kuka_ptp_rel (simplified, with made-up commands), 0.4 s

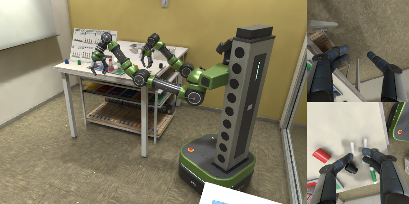R joints -39 91 44 -17 -98 -161, 655 199 816, 0 1 -100, -98 -21 0, 21, tips 0 -20 145, 12 18 146, -12 18 146. L joints 34 94 47 -34 -111 -147, 596 638 865, 0 0 -100, 2 100 0, 44, tips 0 31 145, 12 -30 146, -12 -30 146. Torso joints 40. Base. Camera -864 1313 1437, 70 -55 -45, -61 -79 2

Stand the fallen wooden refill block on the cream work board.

R: PTP_REL {A1 0.19, A2 0.02, A3 -0.29, A4 0.22, A5 0.21, A6 0.02}
R: GRIP(21.3)
L: PTP_REL {A1 -0.18, A2 0.06, A3 -0.30, A4 -0.17, A5 0.13, A6 0.12}
L: GRIP(43.5)
SET_base({forward -85.2, left 42.2, turn_left 0.15})
